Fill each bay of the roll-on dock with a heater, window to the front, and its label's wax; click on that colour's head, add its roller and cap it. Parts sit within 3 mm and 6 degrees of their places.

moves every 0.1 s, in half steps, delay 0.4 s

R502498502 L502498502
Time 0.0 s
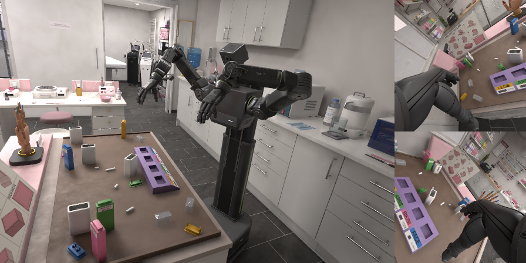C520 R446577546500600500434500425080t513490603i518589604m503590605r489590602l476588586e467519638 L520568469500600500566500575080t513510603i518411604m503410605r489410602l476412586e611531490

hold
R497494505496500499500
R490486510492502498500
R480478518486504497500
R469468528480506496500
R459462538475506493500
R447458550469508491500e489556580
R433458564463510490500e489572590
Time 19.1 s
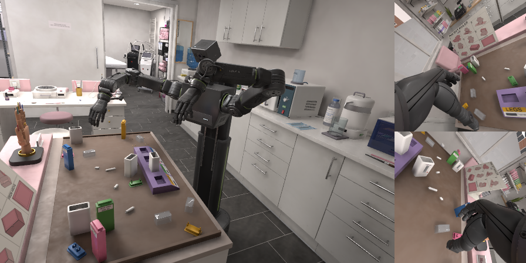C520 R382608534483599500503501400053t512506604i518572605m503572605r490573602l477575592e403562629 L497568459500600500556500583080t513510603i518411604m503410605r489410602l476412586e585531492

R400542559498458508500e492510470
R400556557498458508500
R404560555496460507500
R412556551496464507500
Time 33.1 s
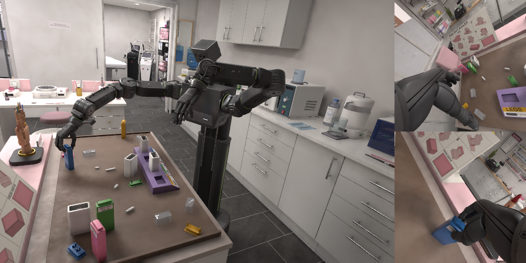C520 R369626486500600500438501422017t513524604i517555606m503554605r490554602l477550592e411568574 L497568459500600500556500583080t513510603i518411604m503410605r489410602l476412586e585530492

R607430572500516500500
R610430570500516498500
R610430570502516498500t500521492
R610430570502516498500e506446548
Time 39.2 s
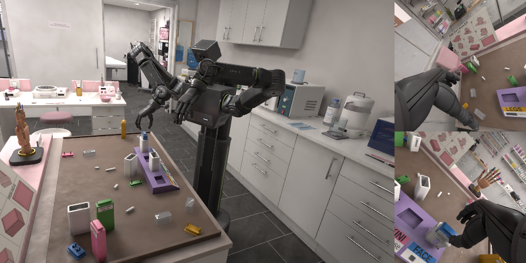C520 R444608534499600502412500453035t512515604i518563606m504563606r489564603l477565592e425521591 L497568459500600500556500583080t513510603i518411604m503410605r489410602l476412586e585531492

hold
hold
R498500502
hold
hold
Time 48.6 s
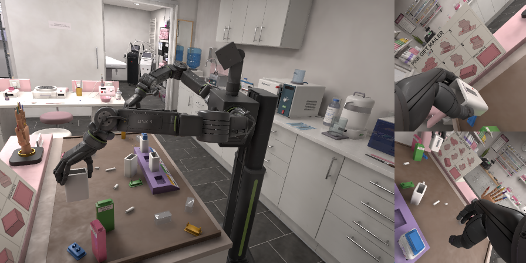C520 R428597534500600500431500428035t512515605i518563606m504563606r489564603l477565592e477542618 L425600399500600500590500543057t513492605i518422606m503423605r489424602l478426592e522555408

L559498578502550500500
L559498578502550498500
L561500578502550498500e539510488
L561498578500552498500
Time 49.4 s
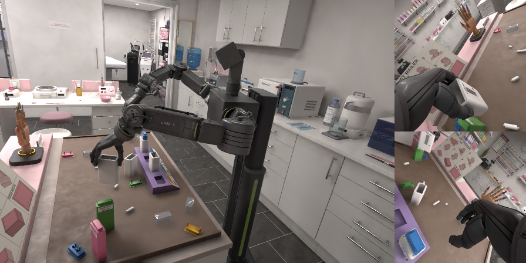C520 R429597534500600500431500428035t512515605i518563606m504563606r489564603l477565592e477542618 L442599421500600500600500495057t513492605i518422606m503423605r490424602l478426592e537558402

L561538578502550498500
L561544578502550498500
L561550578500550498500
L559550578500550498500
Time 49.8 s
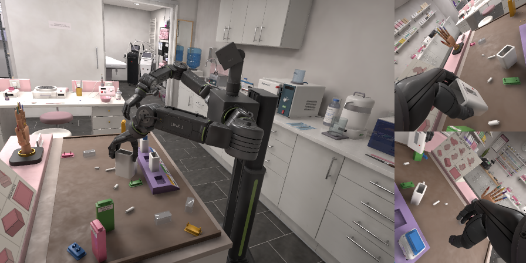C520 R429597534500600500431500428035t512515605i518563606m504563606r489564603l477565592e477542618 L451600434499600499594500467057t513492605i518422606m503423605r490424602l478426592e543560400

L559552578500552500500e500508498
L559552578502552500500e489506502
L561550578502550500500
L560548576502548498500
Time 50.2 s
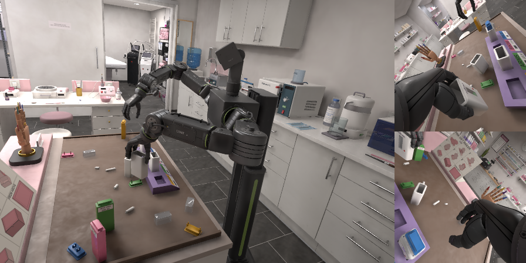C520 R429597534500600500431500428035t512515605i518563606m504563606r489564603l477565592e477542618 L462609448500600499579500438057t513492605i518422606m503423605r490424602l478425592e546565399

L551538566500542498500
L542526554500534498500
L526514534500522500500
L515506517
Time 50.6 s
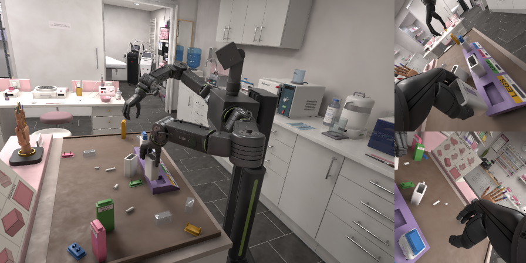C520 R429597534500600500431500428035t512515605i518563606m504563606r489564603l477565592e477542618 L472617460499600500558500418057t513492605i518422606m503423605r490424602l478425592e545566399

hold
hold
hold
hold
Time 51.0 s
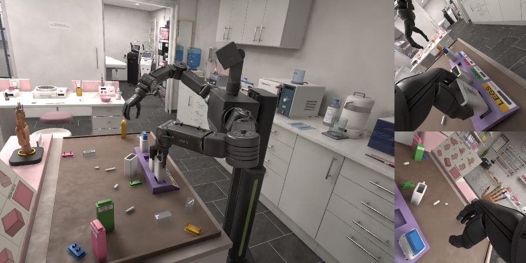C520 R429597534500600500431500428035t512515605i518563606m504563606r489564603l477565592e477542618 L477621467500600500544500410057t513492605i518422606m503423605r490424602l478425592e543566400

L502500500
L502502498
L503504496
L505504495498500502500
L505506497
L504508499
L502512500
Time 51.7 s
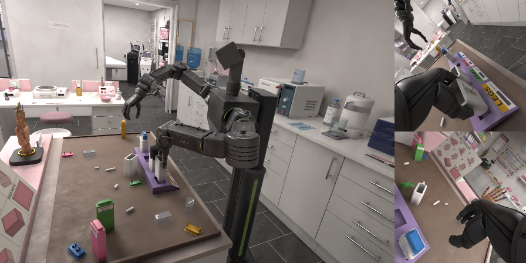C520 R429597534500600500431500428035t512515605i518563606m504563606r489564603l477565592e477542618 L477621467500600500544500410057t513492605i518422606m503423605r490424602l478425592e543566400

L502512500
L502512500
L502512500
L502512502
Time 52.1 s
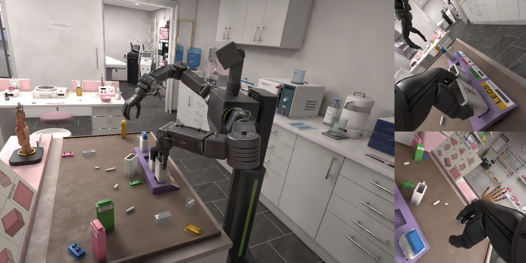C520 R429597534500600500431500428035t512515605i518563606m504563606r489564603l477565592e477542618 L478622466499600499544499410057t513492605i518422606m503423605r490424602l478425592e543567400

L502512502
L502512502
L502512500
L502512500
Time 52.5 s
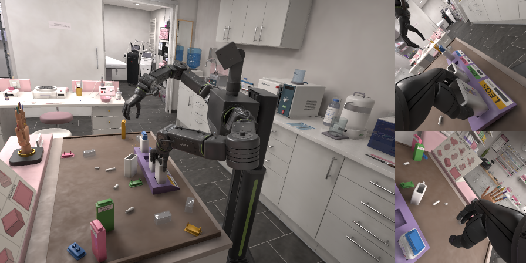C520 R429597534500600500431500428035t512515605i518563606m504563606r489564603l477565592e477542618 L478625466499600499544499410057t513492605i518422606m503423605r490424602l478425592e543568400

L502510500
L502508502
hold
Lt501483498i499506501r500502500
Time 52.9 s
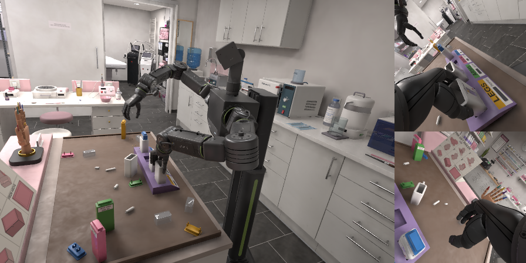C520 R429597534500600500431500428035t512515605i518563606m504563606r489564603l477565592e477542618 L477627466499600499544499410057t513492605i518422606m503423605r490424602l478425592e543568400

hold
hold
L502500500t500491500i500503501m500504500r500501500l500499500
L502502500t499500500i501500500m501500500r501500500l500499500
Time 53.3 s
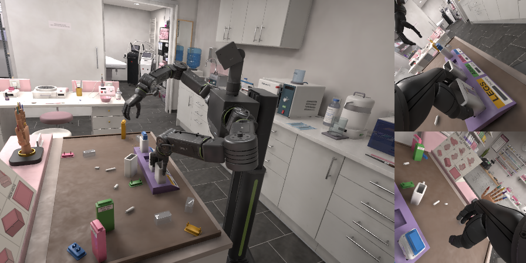C520 R429597534500600500431500428035t512515605i518563606m504563606r489564603l477565592e477542618 L477629466499600499544499410057t513492605i518422606m503423605r490424602l478425592e542569400

Lt500501500i500499500m500499500r500499500
Lt500501500i500498500m500498500r500498500l500499499
Lt500501500i500498500m500497500r500497500l500498499
L502496500t500502500i500498500m500497500r500496500l500497499
L504476501t500509500i500494499m500496500r500495500l499493497
L502450498i500493499m500498500l499493497
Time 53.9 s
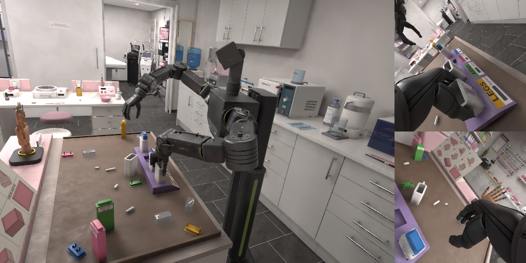C520 R429597534500600500431500428035t512515605i518563606m504563606r489564603l477565592e477542618 L477629466499600499544499410061t512495605i518421606m504422605r489423602l477425592e542569400

L496420489l499494497e512476501
Re500498498 L489404475500498500500i500501500
L473416445500496500500i500502501
L457440415500494498500t500498500m500503500r500503500l499504502
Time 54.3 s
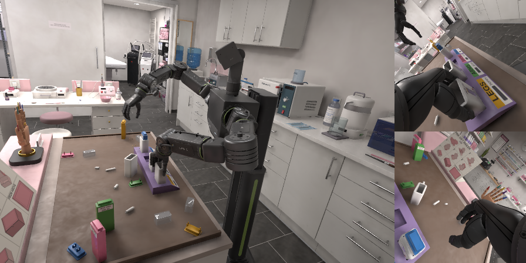C520 R428597534500600500431500428035t512515605i518563606m504563606r489564603l477565592e477542618 L478628466499600499544499410071t512500605i518415605m504418605r489418602l478422591e543568399

L447468391502494498500t500493500i500505500m500508500r500508500l500510502
L441484381502494498500t500489500i500509500m500512500r500512500l500511502
L440494377500494500500t500490500i500509500m500512500r500512500l500504500
L440498379498494500500t500491500i500508499m500505500r500505500l499499499
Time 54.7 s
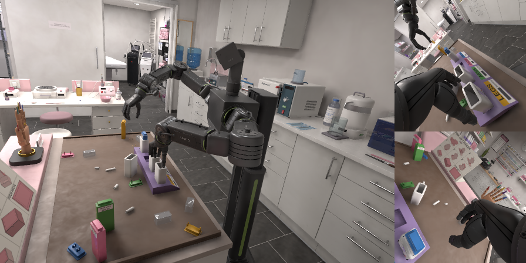C520 R429597534500600500431500428035t512515605i518563606m504563606r489564603l477565592e477542618 L475614461499600499545499411075t512504605i518416606m504417605r489417602l477420590e546565399

L440500379498494500500t500498500i500509500m500505500r500505500l499496498
L440502379498492500500t500498500i500508500l499497498
L440502377500492500500t500498500i500504500l499497498
L440506377500492500500i500502500l499497498e437496517
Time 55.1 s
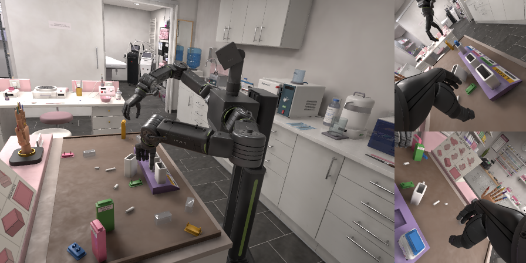C520 R429597534500600500431500428035t512515605i518563606m504563606r489564603l477565592e477542618 L466611443500600500548500412055t513495605i518424606m504429605r489428602l478433594e545565399

L442518379t500501500l499492498e423496525
L444530386498494502500t500496499i500504499m500502499
L455530411t500498500i500501500m500501500l500495498
L470524438496496501500t500494499i500503499m500502499l500504499
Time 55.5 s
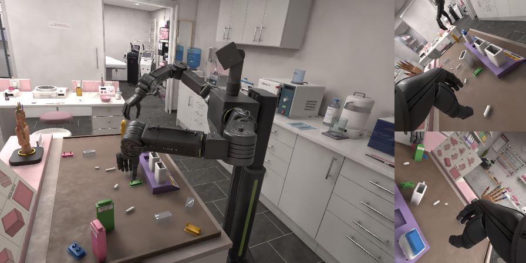C520 R429597534500600500431500428035t512515605i518563606m504563606r489564603l477565592e477542618 L454611420501600501552501414044t513490605i517433606m504433605r489433602l478432594e536565401

L484514468t500499500i500498500m500499500l500505500
Lt500501500l500504500
Lt500502500l500500499
Ll500501500
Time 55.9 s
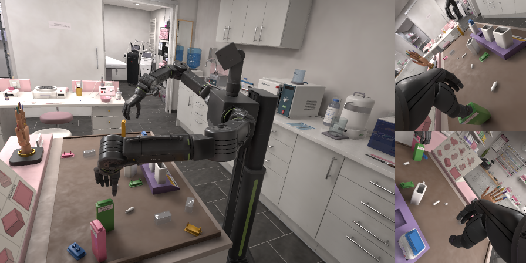C520 R428597534500600500431500428035t512515605i518563606m504563606r489564603l477565592e477542618 L445615402500600502554501416040t513488605i517435605m504434605r489433602l477427592e524566405

hold
hold
L502510502500498500500
L502522502
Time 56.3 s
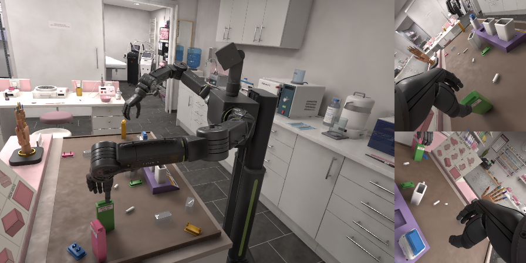C520 R429597534500600500431500428035t512515605i518563606m504563606r489564603l477565592e477542618 L444616399500600500555500416041t512488604i517434605m504434605r489433602l477432592e522567406

L502538502
L500546502t500497500i500503500m500502500r500503500l500501500
L500544502t500492500i500508500m500508500r500508500l500506500
L502534502t500488500i500512500m500511500r500512500l500510500
L502520502t500489500i500512500m500511500r500512500l500510500
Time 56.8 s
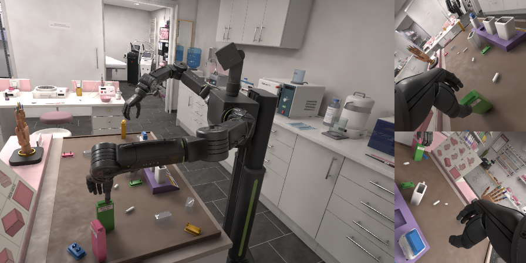C520 R429597534500600500431500428035t512515605i518563606m504563606r489564603l477565592e477542618 L444619400500600500555500417041t512488604i517434605m504434605r489433602l477432592e522568406

Lt500497500i500501500m500502500r500506500
Lt501494499i500503499m500501500r500504500l500505500
Lt502485496i500506498m500501499
Lt502479492i500511496m500505498r501504499
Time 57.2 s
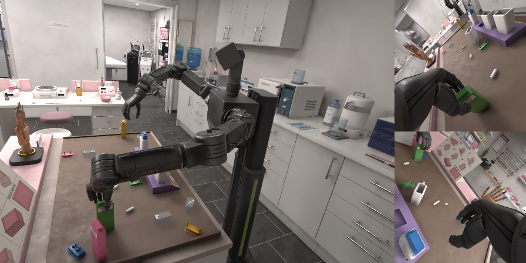C520 R428597534500600500431500428035t512515605i518563606m504563606r489564603l477565592e477542618 L443626399500600500555500417024t512479604i517443605m504442605r489442602l477439592e521571406

Lr501505498
Lt501480493i499513496m500506498l500503500
L503496505498498500500
L505484513498494500500r500503499
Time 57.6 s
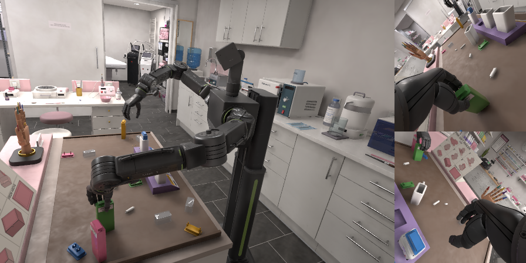C520 R429597534500600500431500428035t512515605i518563606m504563606r489564603l477565592e477542618 L443626399500600500555500417019t513476604i518445605m504444605r489446603l477446592e521571407

L509468526500488500500m500505499
L514440550500478502500
L519416574500470502500e570458476
L524402591500462500500e576454479
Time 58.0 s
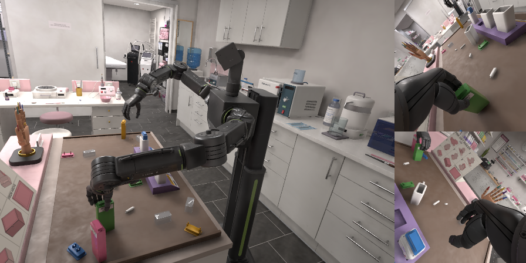C520 R429597534500600500431500428035t512515605i518563606m504563606r489564603l477565592e477542618 L443626400501600500556500417018t514476604i517445605m503445604r490447602l477448592e522571406

L526398598502460500500e564458485
L526398600502458500500e553464491
L524398599502458500500
L524406601502458500500
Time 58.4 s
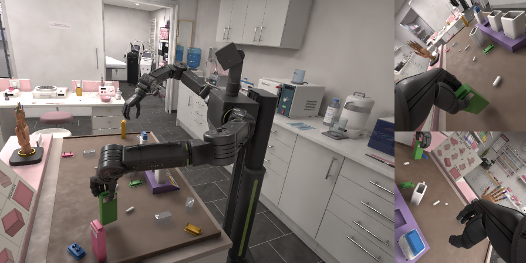C520 R429597534500600500431500428035t512515605i518563606m504563606r489564603l477565592e477541618 L445617408500600499566499425017t514476604i517445605m503446605r489447602l477449592e533565402

L526418601502458500500
L526442600502456500500t499480493
L526468600502456500500
L526486600502456500500e492470509
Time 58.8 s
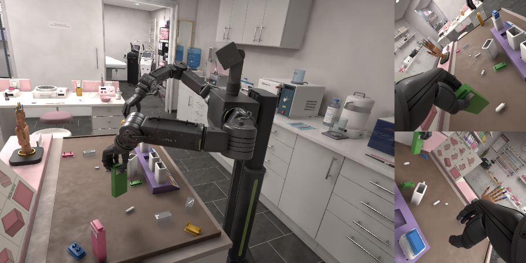C520 R429597534500600500431500428035t512515605i518563606m504563606r489564603l477565592e477542618 L449600424500600499582500443017t514476604i517445605m503446605r489447602l477449592e541559401

L526496600502458500500e481462514
L526498600502458500500
L526498600502458500500
L524498599502456500500
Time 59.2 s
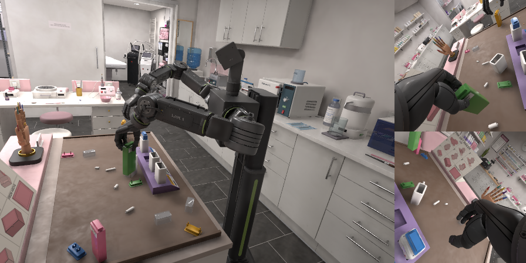C520 R429597534500600500431500428035t512515605i518563606m504563606r489564603l477565592e477541618 L453592438500600499592500462017t513476604i517445605m503445605r489446602l477449592e543556401

L524498597502456500500
L524498597502458500500
L526500598502458498500e427428566
L526508600502458498500e426412587
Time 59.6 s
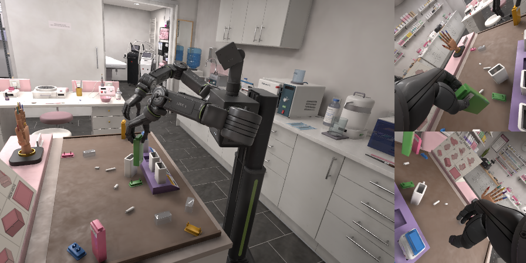C520 R429597534500600500431500428035t512515605i518563606m504563606r489564603l477565592e477542618 L457591457500600500599500489017t513476604i517445605m503445605r489446602l477449592e537548405

L526518600500458500500e428402607
L524528591500460500500e432410617
L520530578500466500500e443424615
L516522552500476500500e463446588
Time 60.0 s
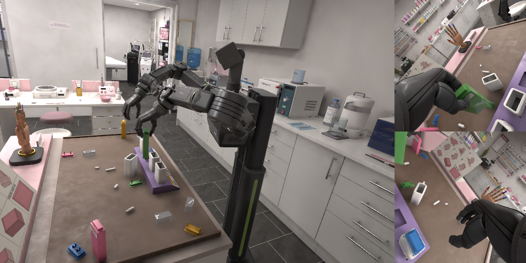C520 R428597534500600500431500428035t512515605i518563606m504563606r489564603l477565592e477541618 L461591473500600500599500513017t513476604i517445605m503445605r489446602l477449592e525536415

L510512529502486500500e484466556
L506504511t498480493m501505498
hold
hold
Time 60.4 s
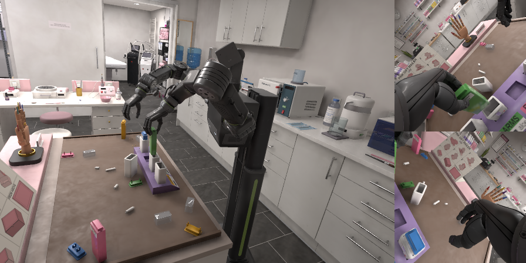C520 R428597535500600500431500428035t512515605i518563606m504563606r489564603l477565592e477541618 L465596488500600500594500534017t513476604i517445605m503445605r489446602l477449592e516522433

L502498498500500500500
hold
hold
hold
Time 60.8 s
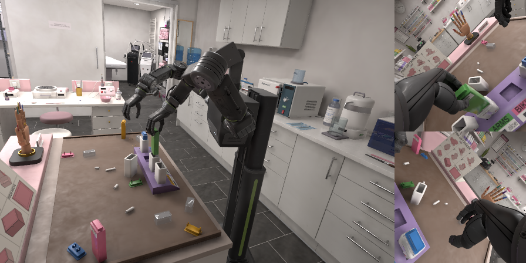C520 R429597534500600500431500428035t512515605i518563606m504563606r489564603l477565592e477541618 L465597490500600500592500538018t512476604i517445605m504445605r489446602l477449592e515520436

hold
L503498496t501480493
hold
hold
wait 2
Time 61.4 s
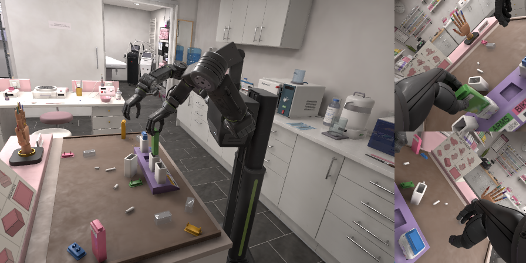C520 R429597534500600500431500428035t512515605i518563606m504563606r489564603l477565592e477541618 L465597490500600500592500538018t512476604i517446605m504445605r489446602l477449592e515520436

L502500500500498500500
L502504498500498502500
L504506499
L504510499500498502500
L504510499
L502512498
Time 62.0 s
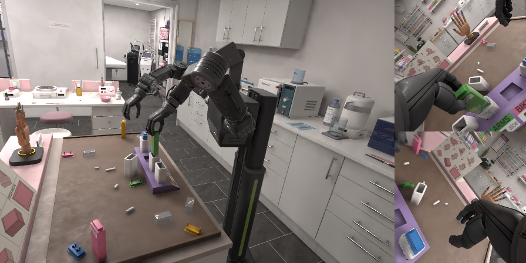C520 R428597534500600500431500428035t512515605i518563606m504563606r489564603l477565592e477541618 L465597490500600500592500538018t512476604i517446605m504445605r489446602l477449592e516520436

L502512498
L502512500
L502512500
L502512500
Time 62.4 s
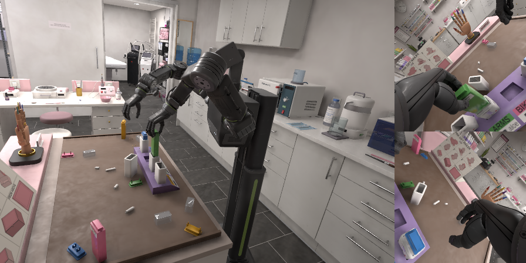C520 R429597534500600500431500428035t512515605i518563606m504563606r489564603l477565592e477541618 L465599490499600500592501539018t512476604i517446605m504445605r489446602l477449592e515521437

L502510498
L502508498
hold
hold
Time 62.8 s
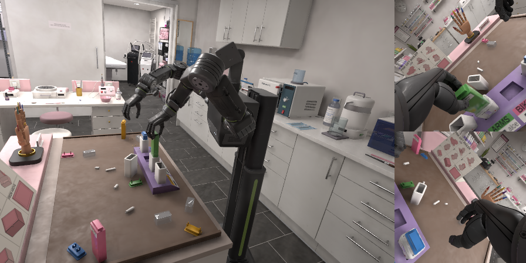C520 R428597534500600500431500428035t512515605i518563606m504563606r489564603l477565592e477541618 L465601490499600500592501540018t512476604i517446605m504445605r489446602l477449592e513522437

hold
hold
R503498496500496500500 L504512501t502480493i501512496m500506497
R504498491500488500500 L504528501
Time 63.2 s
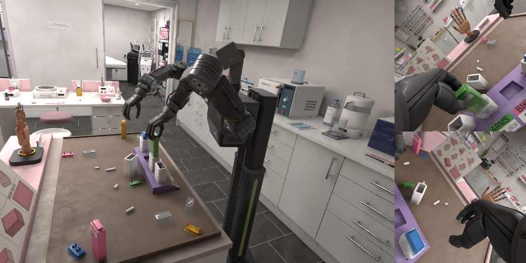C520 R429597534500600500431500428035t512515605i518563606m504563606r489564603l477565592e477541618 L465603489499600500592501540018t512476604i517446605m504445605r489446602l477449592e512522437

R507500479502476502500 L502550500
R509500469503464505500t500498500i500502500m500502500r500502500l500503500 L502564498e463528513
R512500464503456505500t500493500i500508500m500508500r500508500l500508500 L502574498e456534515
R513498460503452505500t500491500i500509500m500509500r500509500l501508500 L502572498e458536516
R515498460503452505500l501505500 L502556500e465532511
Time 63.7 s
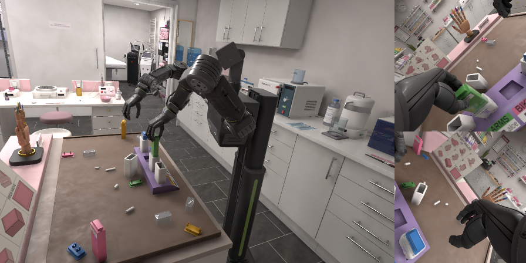C520 R429597534500600500432500426035t512515605i518563606m504563606r489564603l477565592e477542618 L465604490499600500592501540017t513476604i518446605m504446604r489446602l477449592e511523437

R513500460501452506500l500503499 L502538500t501484496i499508498m500504499r500502499e476522507
R515504460501450506500 L502522500t500495499i500503500m500501500r500501500
R513508460501450506500 L502512500t500501500i500499500m500499500r500499500l500499500
R515514460501450506500l500501500 L502506500t500501500i500499500m500499500r500499500l500498500
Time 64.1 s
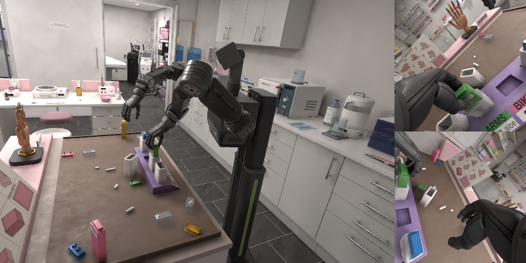C520 R430597528497600502454500411049t512508605i518571606m504571606r489571603l477573592e473545614 L465617489499600500592501540017t513476604i519446605m504446604r489446602l477449592e503529440

R513522460501452506500 Lt500502500i500498500m500498500r500498500l500497500
R513526460499452506500e473532462 Lt500502500i500498500m500497500r500497500l500497500
R512528462499450506500 L502494498t500506500i500494500m500494500r500493500l500493500
R515528460499450506500 L502476500r500493500l500490500
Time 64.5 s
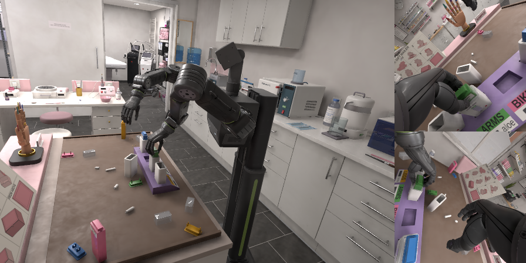C520 R432598521493600502481500402053t512506605i518572606m504572606r489573603l477575591e469549610 L465621490499600500592501540020t513478604i519445605m504445605r489445602l477448592e501531441

R514530462499450506500 L502454498i499495500m500496500l500490500
R515528460499452506500 L502430492
R512528462496452507500 L501420478500498500500e560462468
R512528462496450507500 L495430448500494500500e568474449
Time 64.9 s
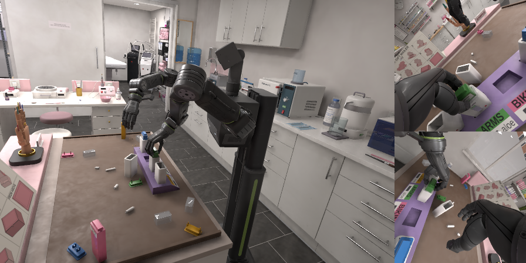C520 R433602514490599499509500400054t512506604i518572606m504572606r489573603l477575592e465555604 L465621489499600500592501540028t513482605i519440605m504440605r489440602l477443592e502530440

R512530462497450505500 L489452416500492500500t500502500i500498500m500497501r500498500l500498499e572494431
R513528460497450505500 L484474392500490500500t500503500i500497500m500496501r500497500l500497499e570516421
R513530460497452505500 L482490380500490500500e567532416
R513528460497452505500 L483496378500488500500e564556411
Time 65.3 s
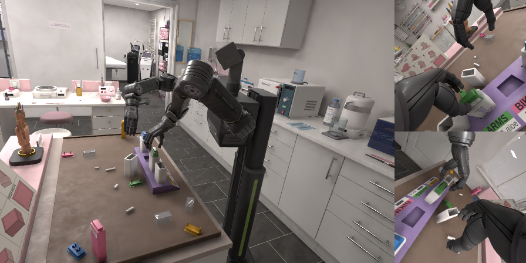C520 R435607508487599495537500407054t512506605i518572606m504572606r489573603l477575592e461561596 L465610487499600500592501540034t513484604i518437605m504438605r489437602l477435592e511525436

R512528462495452505500 L483500376498488500500e563562415
R512528464495450505500 L485500378498488500500e562574421
R512528464495450505500 L483500376498488500500e559572433
R512528464495450505500 L483500378498488500500e556576440
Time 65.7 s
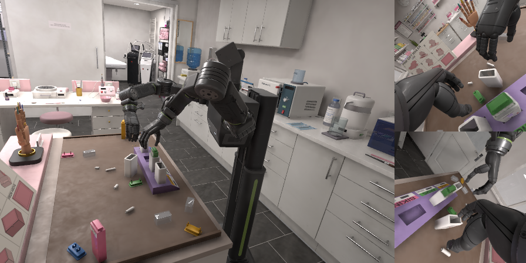C520 R436612502486599490559500420054t512506605i518572606m504572606r489573603l477575592e459566590 L462606473499600501590500544039t513487604i518435605m504434606r489434602l477432591e520527425

R512528464495452503500e504516423 L483500378498488500500e553570450
R511526466495454503500e509506420 L483500378498488500500e548570459
R509522469495456503500e510498422 L483498378498488502500e542562468
R507514477495466503500e511492439 L483498378498488502500e534552476
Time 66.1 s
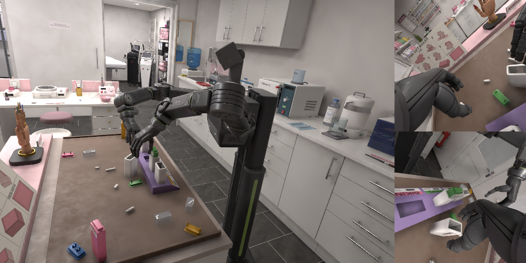C520 R438617494488598482582500443054t512506605i518572606m504572606r489573603l477575592e458572576 L459605449500600501586500551040t513487604i518434605m504434606r489434602l477432591e533541409

R505506487e509490457 L483498378498488502500e524546483
R503502495498492502500e505492477 L482498380498488500500e519536488
L482498380498488500500e508534491
R502500502500498500500 L482500380500488500500e503526495
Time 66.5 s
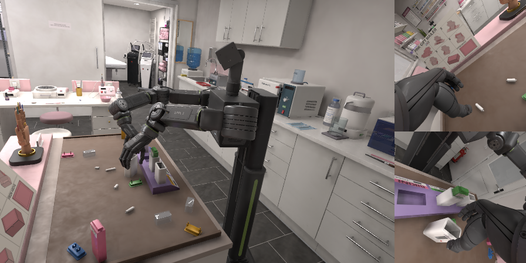C520 R440622488492597477594500467054t512506605i518572606m504572606r489573603l477575592e460572564 L455606428500600500583500556040t513487604i518434605m504434606r489434602l477432591e541552403

L482504380500488502500e495520497
L481522379498488502500e488524498
L480540381498488502500
L482552390498488502500
